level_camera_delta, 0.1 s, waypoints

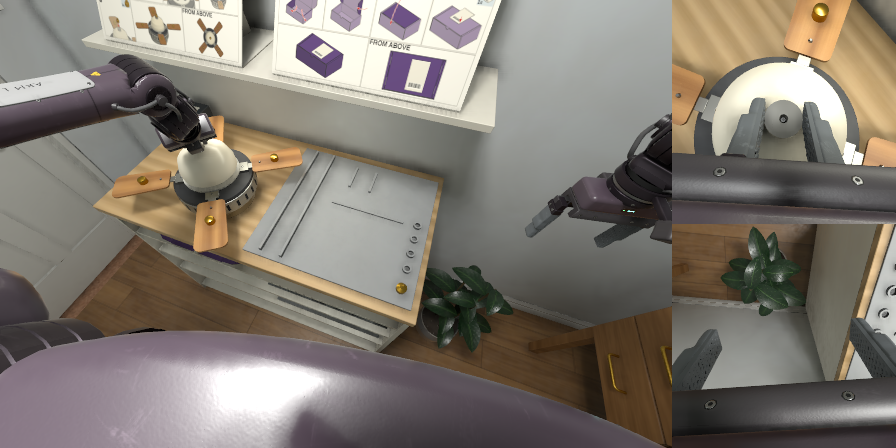R 420 405 238, 0 100 0, -98 0 18, 110. L -371 459 553, -32 76 57, 87 0 49, 31. Base. Head 10 57. Camera 1497, 0 84 54, 100 0 0

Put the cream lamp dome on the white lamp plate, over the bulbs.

R500500500500500500500 L500510500499501500491 B500501500 E500499
